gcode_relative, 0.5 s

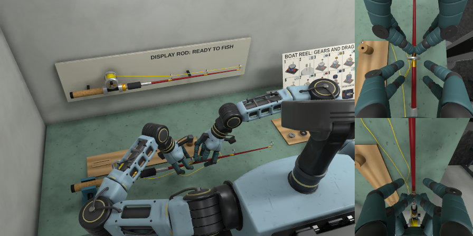R 391 126 124, 0 42 -91, -100 1 0, 35, tips 18 -26 131, 19 26 131, -19 7 129, -19 -6 128. L 392 187 109, 0 -47 -88, -100 0 0, 38, tips 18 27 131, 19 -27 131, -19 -27 131, -19 27 131. Base. Camera -238 387 995, 69 -19 -70, -26 -97 0

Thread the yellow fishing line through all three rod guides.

T1 G91 G1 X0.5 Y-12.3 Z-0.3 A0.0 B0.0 C0.0 S35.1
T2 G91 G1 X-0.1 Y-11.0 Z2.1 A0.0 B0.0 C0.0 S38.1
